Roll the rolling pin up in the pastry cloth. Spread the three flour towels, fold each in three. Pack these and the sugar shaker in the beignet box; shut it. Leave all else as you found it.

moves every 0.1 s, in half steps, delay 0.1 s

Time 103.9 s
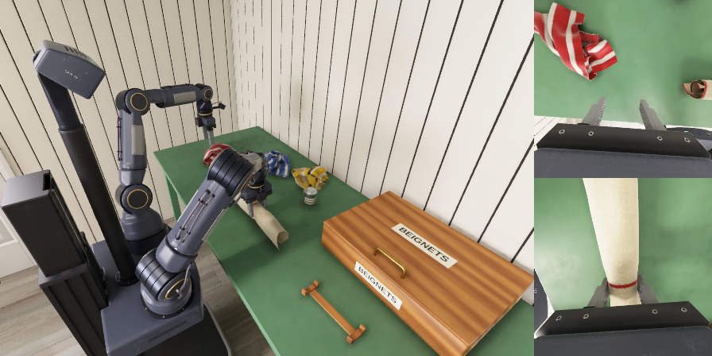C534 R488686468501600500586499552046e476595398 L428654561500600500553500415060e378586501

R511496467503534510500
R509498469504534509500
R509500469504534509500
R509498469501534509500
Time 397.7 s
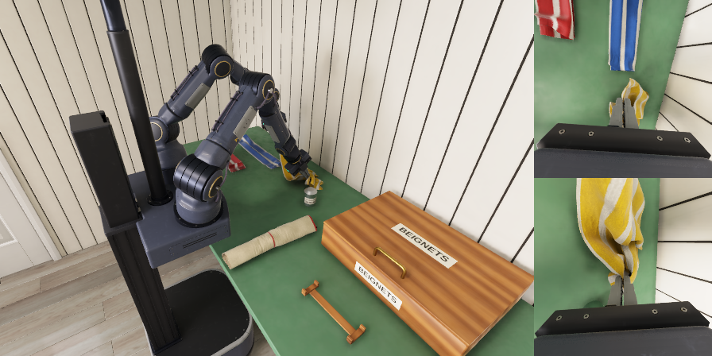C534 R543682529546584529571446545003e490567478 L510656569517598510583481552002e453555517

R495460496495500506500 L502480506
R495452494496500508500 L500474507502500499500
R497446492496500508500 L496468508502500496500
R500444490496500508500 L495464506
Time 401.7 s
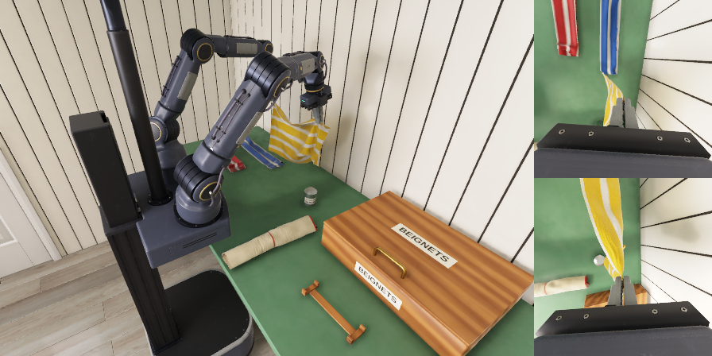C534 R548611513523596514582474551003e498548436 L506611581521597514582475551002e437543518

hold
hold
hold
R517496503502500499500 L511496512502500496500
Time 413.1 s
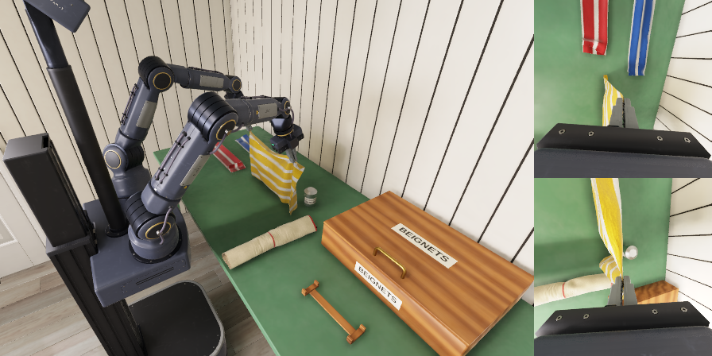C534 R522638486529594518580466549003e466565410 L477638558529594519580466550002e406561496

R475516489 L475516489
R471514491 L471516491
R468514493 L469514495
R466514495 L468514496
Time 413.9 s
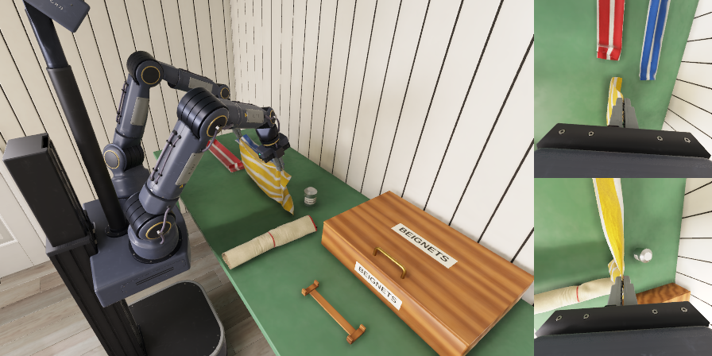C534 R510646483529594518580466550003e461561407 L465646555529594519580466550002e398556495

R466514495 L466514495
R466514495 L465514496
R468514496 L466514497
R466514497 L468514496
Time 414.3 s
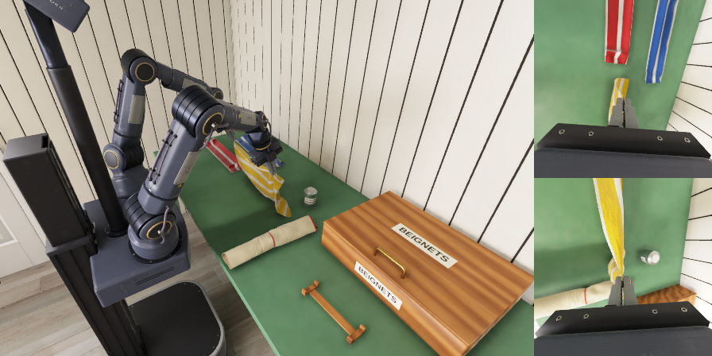C534 R503649482529594518580466550003e459560406 L458649554529594519580466550002e394554495

R466514495 L468514493
R469520488 L469520488
R471526484 L471526484
R473530483 L471530484
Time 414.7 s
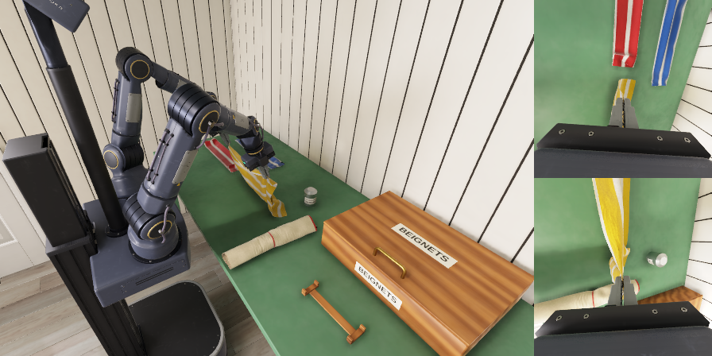C534 R496654480529594518580466550003e457559406 L450654552529594519580466550002e389553496

R473530483 L471530484
R471530484 L473530483
R470530482 L472530481
R472528481 L473528483
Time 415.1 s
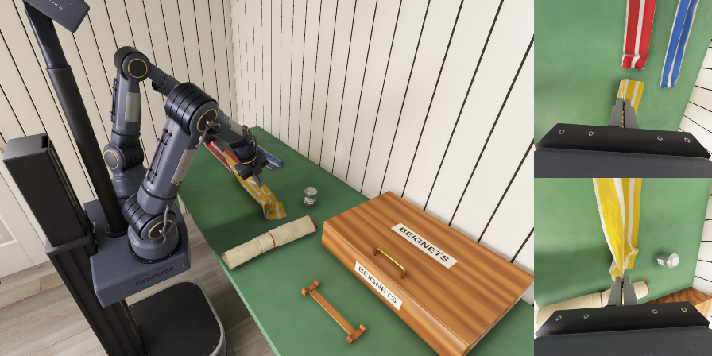C534 R490661476529594518580466550003e456558406 L445661549529594519580466550002e388552497

R473528483 L473528483
R473530483 L470530482
R472530481 L470530482
R472530481 L473530483
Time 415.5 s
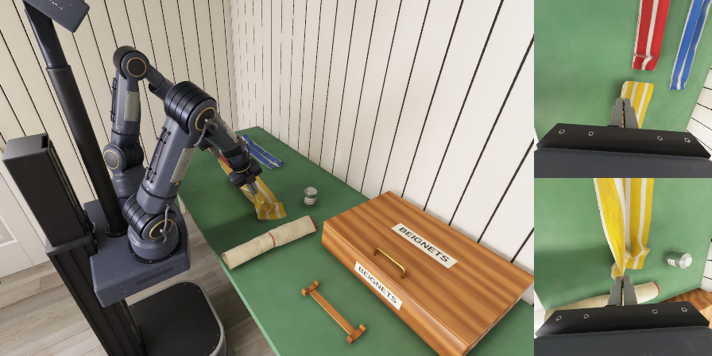C534 R485667473529594518580466550003e455558407 L439667546529594519580466550002e387552498

R473530483 L473530483
R471530484 L473530483
R474528484 L474526484
R482518488 L483516490
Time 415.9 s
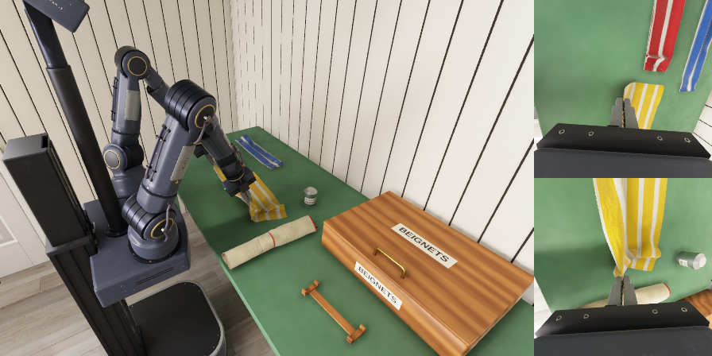C534 R479673470528594518580466550003e454558409 L434674542529594519580466550002e386553501

L494504495
hold
L499498498
hold
hold
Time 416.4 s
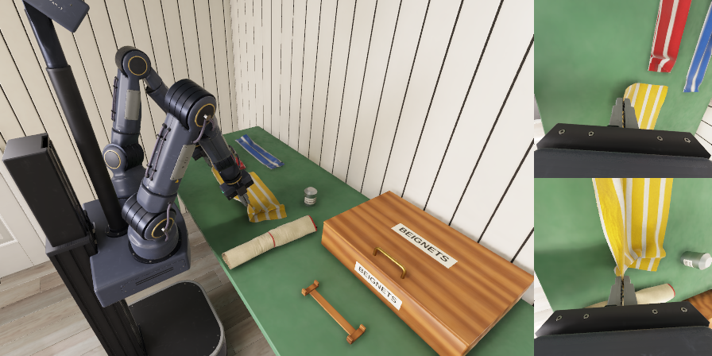C534 R478675469528594518580466550003e454558411 L433675541529594518580466550002e386553503

hold
R490512493 L491512494
R481524487 L480524490
R477530485 L475530486
R478528484 L475528486
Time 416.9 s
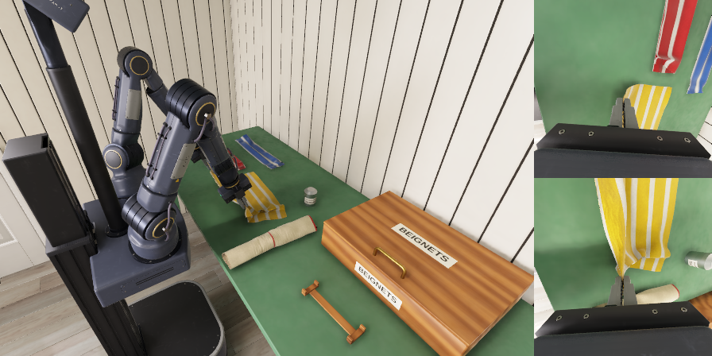C534 R475678467528594518580466550003e454558413 L430679540529594519580466550002e386553505

R478528484e504506526 L478528486
R477530485e508508529 L478528486499500498500
R478530486e507510530 L477528485
R477530485e510514527 L476528488
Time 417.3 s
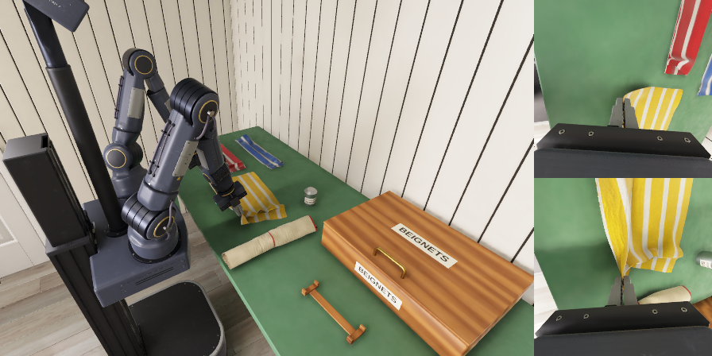C534 R471685464528594518580466550003e455559419 L425685537529594518580466550002e387555513

R478528484499500498500 L476528488
R478528484 L477528485
R477526485500500500500 L477526485
R477522485 L477522485
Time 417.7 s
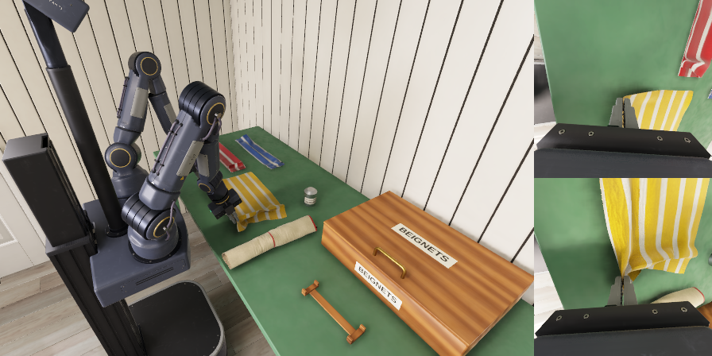C534 R466691461529594518580466550003e458562424 L421692534529594518580466550002e387559522

R476520483 L476520483
R477520485 L476520483
R476522483 L477520485
R478520486 L478518486
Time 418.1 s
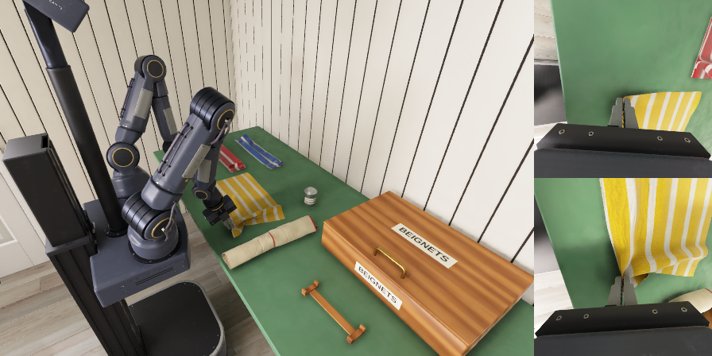C534 R461696458529594518580466550003e463567428 L416696531529594518580466550002e389563529

R486510491 L486510491
hold
R499500498
R499500498
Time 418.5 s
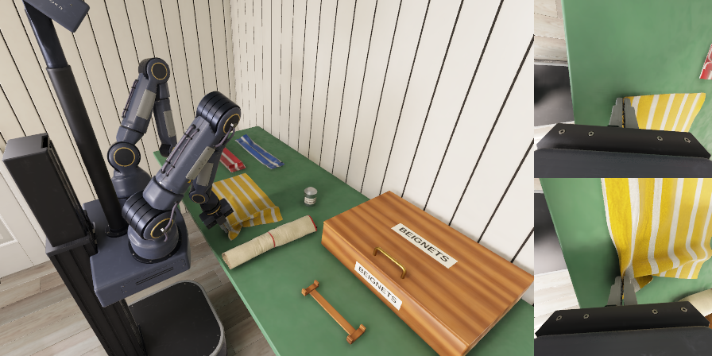C534 R459698457529594518580466550003e466570430 L413698530529594518580466550002e391566533

hold
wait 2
R500500497
hold
hold
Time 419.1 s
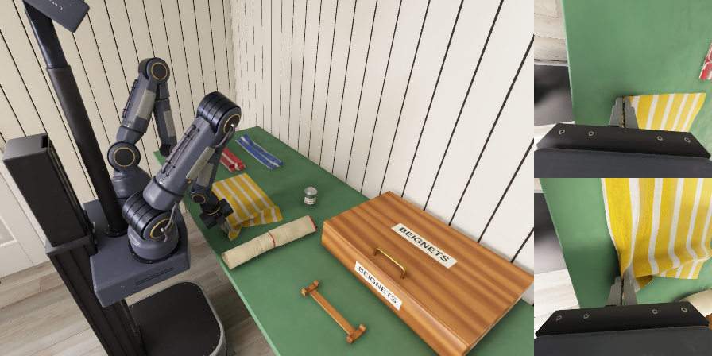C534 R459698456529594518580466550003e466571430 L413698530529594518580466550002e391566533

hold
R498500497500500500510
R498500497500500500506
hold
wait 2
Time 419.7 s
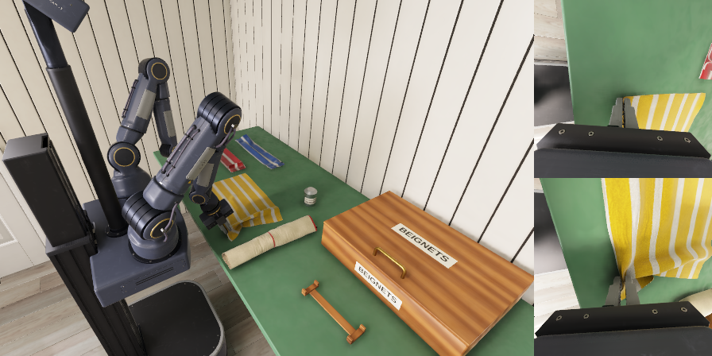C534 R459699456529594518580466550013e467571430 L413698530529594518580466550002e391566533

hold
R499498498502500499508
hold
R497500500500500500500
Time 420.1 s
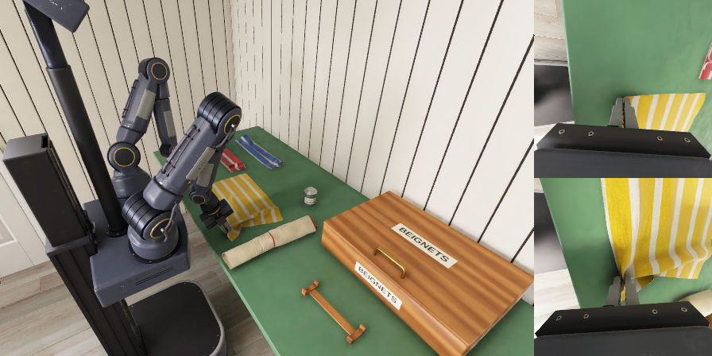C534 R459698456529594518580466550007e467571430 L413698530529594518580466550002e391566533

R497500500
R499498498
hold
R499500498500500500507
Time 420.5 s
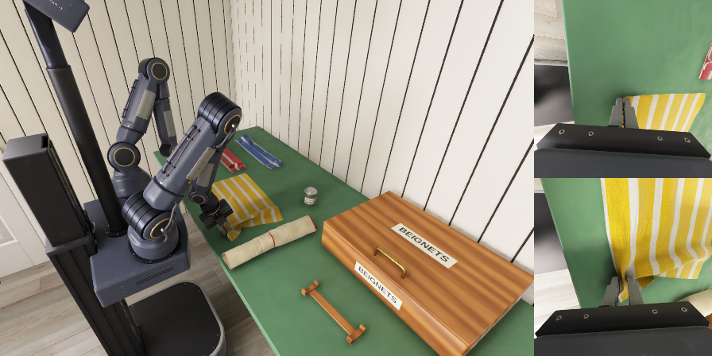C534 R459698456529594518580466550015e467571430 L413698530529594518580466550002e391566533

R499500498
hold
hold
R498498497500500500508
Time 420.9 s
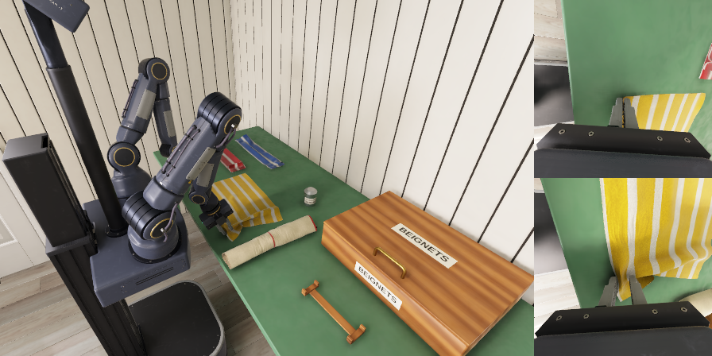C534 R459698456529594518580466550022e467571430 L413698530529594518580466550002e391566533

hold
hold
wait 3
R496494498
R491482494
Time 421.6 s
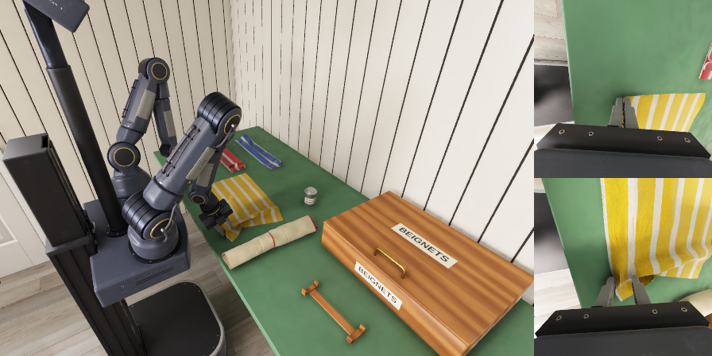C534 R458698456529594518580466550030e466570430 L413698530529594518580466550002e391566533

R487474492
R487472492
R487474492
R486474491
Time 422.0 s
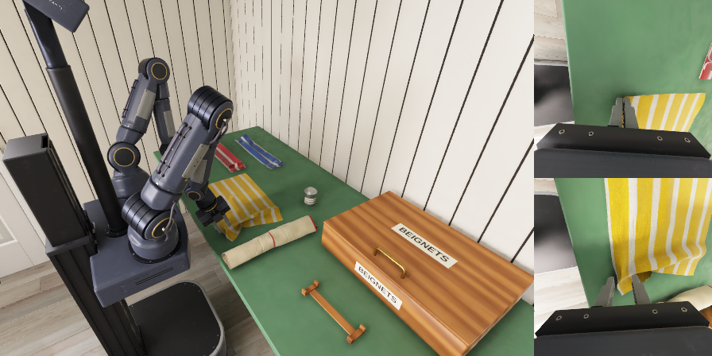C534 R456693455529594518580466550030e462566426 L413698530529594518580466550002e391566533

R498476494498502504513
R518480504494506509500
R531480512492508516527
R534480517492506516500
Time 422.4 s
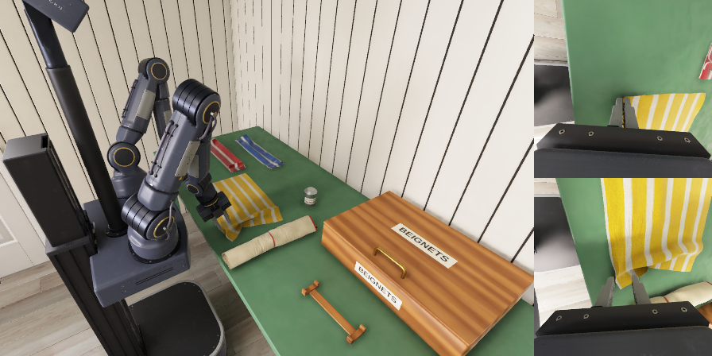C534 R458688455525596514583471549034e455560420 L413698530529594518580466550002e391566533

R534480517493506515529
R534482513493508517500
R534486517493508517500
R539496524493508515500
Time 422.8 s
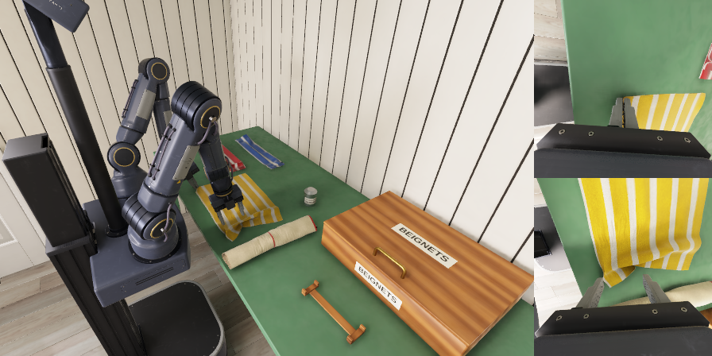C534 R466684458513599508588484545070e457559413 L413698530529594518580466550002e391566533

R545502529494510512500
R547504528493510510500
R545502529494510509500
R547502530495510511500
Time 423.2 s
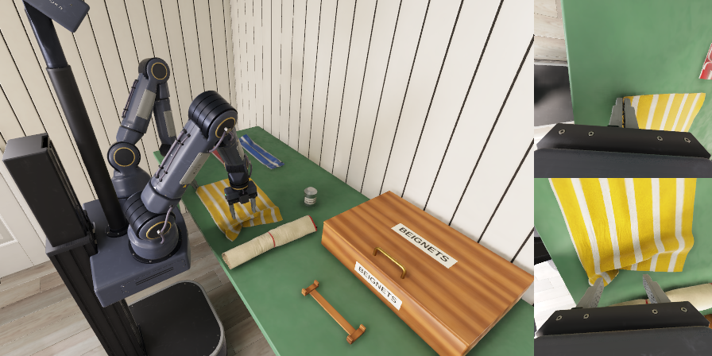C534 R476685465504600502592495539070e466565413 L413698530529594518580466550002e391566533

R536502523496508508500
R517502510
hold
hold
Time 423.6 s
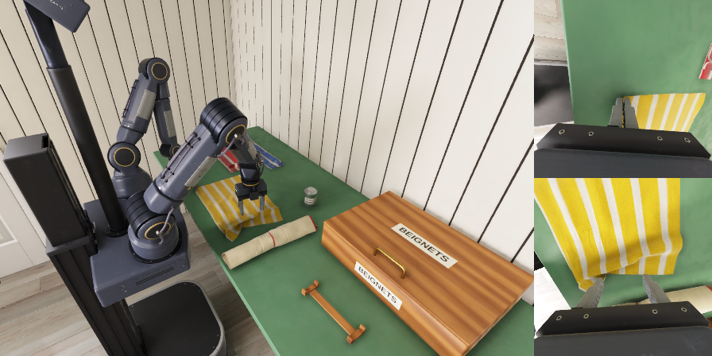C534 R482685469500600500594500535070e471570416 L413698530529594518580466550002e391566533

hold
R507514500500502500500
R516528498500504500500
R519534499500506500500
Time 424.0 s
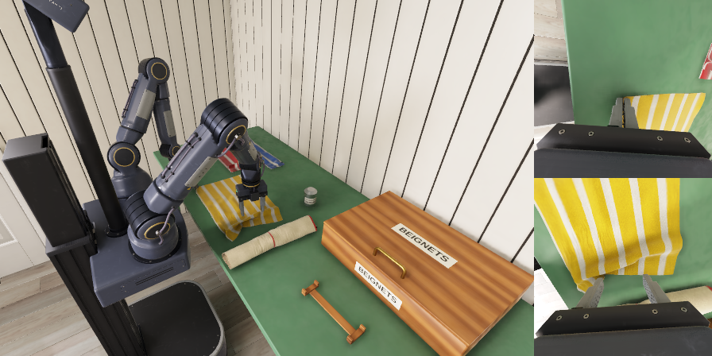C534 R483687469500600500594500534070e472571416 L413698530529594518580466550002e391566533

R519532499500506500500
R517532500502504499500
R517532500502504499500
R512526499
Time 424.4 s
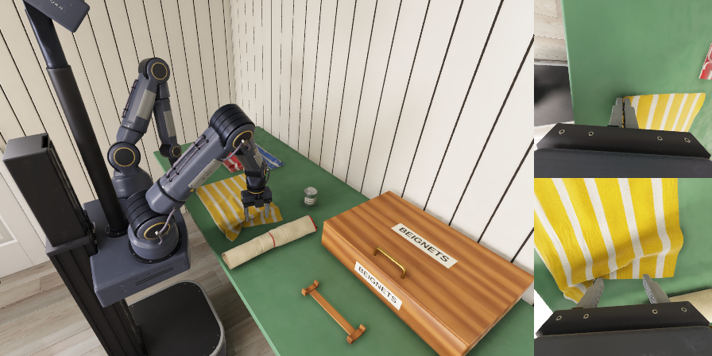C534 R488696469500600500595500530070e476576420 L413698530529594518580466550002e391566533

R503518500
R498512501
R498512501
R497512500
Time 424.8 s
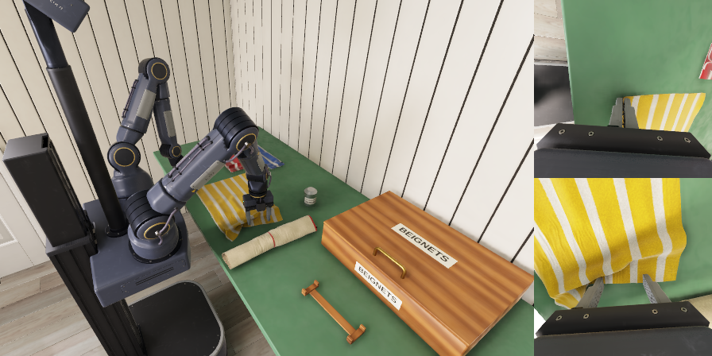C534 R489699469500600500596500530070e478578422 L413698530529594518580466550002e391566533

R497512500
R499508498
hold
R501502494500496500500
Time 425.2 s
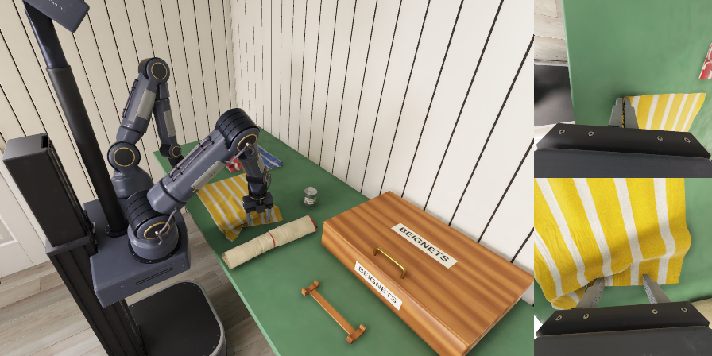C534 R488701469500600500595500530070e478579423 L413698530529594518580466550002e391566533

R506502491500492500500
R508502487500492500500
R507502485500492500500
R507502485500490500500
